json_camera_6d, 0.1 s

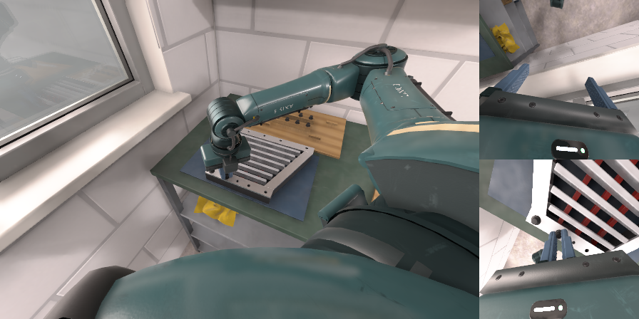R -37 40 525, -5 57 82, 94 -25 23, 10. L -387 35 184, 0 68 73, -82 42 -39, 110. Base. Head -35 47. Camera 470, 0 -68 -73
{"right": {"position": [-0.037, 0.040, 0.525], "rotation": [-0.333, -0.782, 0.528, 0.942, -0.247, 0.228], "gripper": 0.010}, "left": {"position": [-0.387, 0.035, 0.184], "rotation": [0.575, 0.598, -0.559, -0.818, 0.421, -0.391], "gripper": 0.110}, "base": [0.000, 0.000, 0.000], "head": [-0.612, 0.820]}

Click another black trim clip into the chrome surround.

{"right": {"position": [-0.038, 0.039, 0.523], "rotation": [-0.333, -0.782, 0.527, 0.942, -0.248, 0.228], "gripper": 0.025}, "left": {"position": [-0.387, 0.035, 0.184], "rotation": [0.574, 0.598, -0.558, -0.819, 0.421, -0.391], "gripper": 0.110}, "base": [0.000, 0.000, 0.000], "head": [-0.611, 0.820]}
